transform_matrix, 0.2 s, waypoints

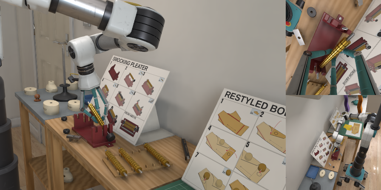R 381 58 63, 24 8 -97, 96 11 25, 2, tips 0 -8 200, 6 3 198, -7 5 198. Camera 4 -1041 500, 44 85 -28, 89 -45 3
matrix: -0.127 0.962 0.243 0.381 0.990 0.111 0.082 0.058 0.052 0.251 -0.967 0.063; gripper: 0.002; thumb: 0.000 -0.008 0.200; index: 0.006 0.003 0.198; middle: -0.007 0.005 0.198

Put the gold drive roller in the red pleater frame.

matrix: -0.126 0.970 0.208 0.379 0.991 0.112 0.075 0.060 0.050 0.216 -0.975 0.055; gripper: 0.000; thumb: 0.000 -0.004 0.198; index: 0.005 0.003 0.198; middle: -0.006 0.002 0.197
